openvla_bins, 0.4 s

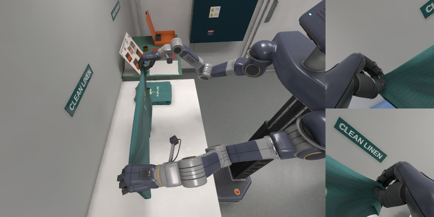R -115 -237 891, -43 56 70, -90 -27 -34, 0, tips 17 44 122, 22 60 126, 4 58 125, -12 54 122, -28 55 110. L -113 241 509, -43 56 71, 90 27 33, 0, tips 17 -45 122, 21 -60 125, 4 -58 125, -13 -53 122, -28 -56 109. Base. Camera 1030, -5 -62 -78

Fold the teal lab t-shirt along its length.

121 111 107 127 123 134 0 128 128 128 128 128 128 128 128 128 128 128 128 128 128 128 121 112 107 128 122 133 0 128 128 128 128 128 128 128 128 128 128 128 128 128 128 128 128 128 128
